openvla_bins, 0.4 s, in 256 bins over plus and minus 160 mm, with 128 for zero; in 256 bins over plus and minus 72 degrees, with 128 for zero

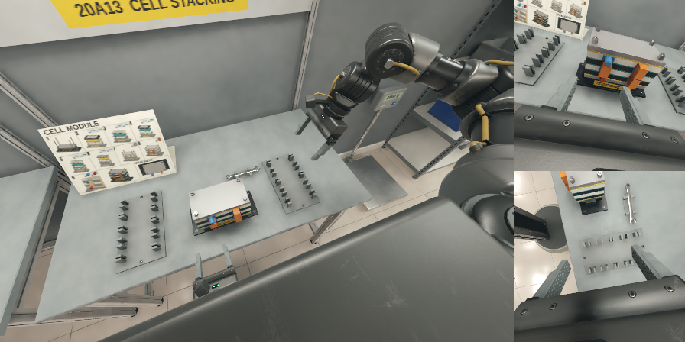R 160 -87 592, -38 59 71, -35 -80 48, 100. L -134 250 559, -32 -52 79, 94 -27 20, 70. Base. Camera 1600, 0 -59 -81

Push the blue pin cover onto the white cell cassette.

done
